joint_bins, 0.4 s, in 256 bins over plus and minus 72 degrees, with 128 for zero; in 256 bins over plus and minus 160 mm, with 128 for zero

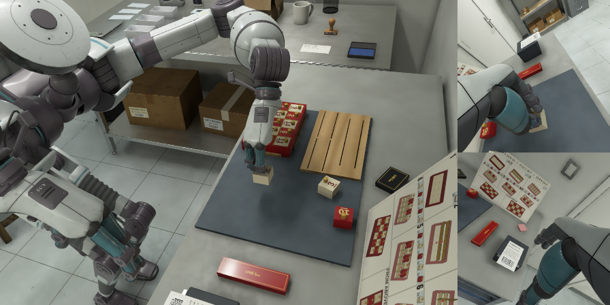R joints 144 81 -67 120 -91 95 -142, 590 -416 283, -1 0 -100, 100 0 -1, 119, tips 21 -14 152, 30 130 154, 6 130 155. L joints 141 42 -93 103 115 -59 -22, 714 23 116, 0 1 -100, -18 98 1, 0, tips 21 -46 153, 33 -67 155, 8 -66 154. Torso joints 268. Base. Camera 957 -644 765, -33 69 -65, 93 36 -9

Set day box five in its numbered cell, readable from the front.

128 128 128 128 128 128 128 255 128 128 128 128 128 128 128 128 128 142 139 115 147 96 137 193 0 129 127 128 128 128 128 128 128 128 126 128 128 128
